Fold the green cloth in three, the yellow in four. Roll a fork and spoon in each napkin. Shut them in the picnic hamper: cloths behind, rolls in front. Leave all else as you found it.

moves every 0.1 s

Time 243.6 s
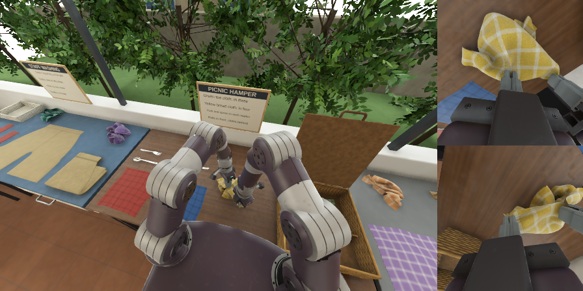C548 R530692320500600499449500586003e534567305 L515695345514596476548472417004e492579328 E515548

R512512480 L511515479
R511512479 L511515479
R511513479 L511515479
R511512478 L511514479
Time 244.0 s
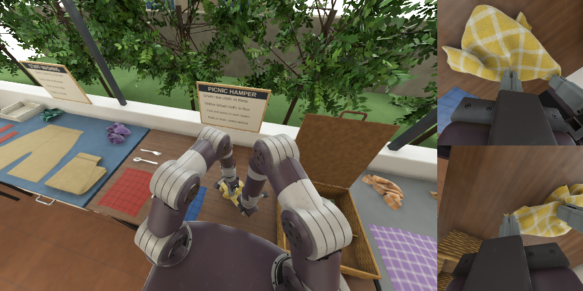C548 R534698311500600499449500586003e535572307 L520702337514596476548473417004e497583326 E515548

R511511479 L510514480
R510510481 L509513481
R508508485 L507510485
R505505489 L505506490
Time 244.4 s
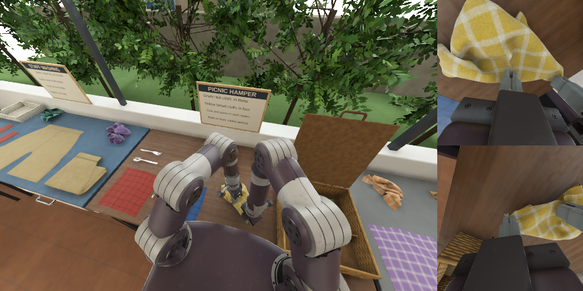C548 R538702304499600499449500586003e537576309 L523708329513596476548473417004e501587323 E515548

R502502494 L503503494
hold
hold
hold
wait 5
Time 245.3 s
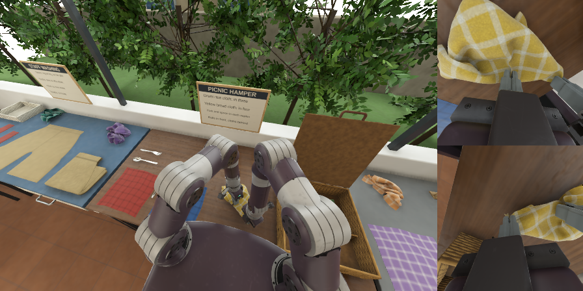C548 R539703303500600499449500586003e537577309 L524709328514596476548472417004e502588323 E515548

L500499499500500500506
hold
L500499500500500500497
hold
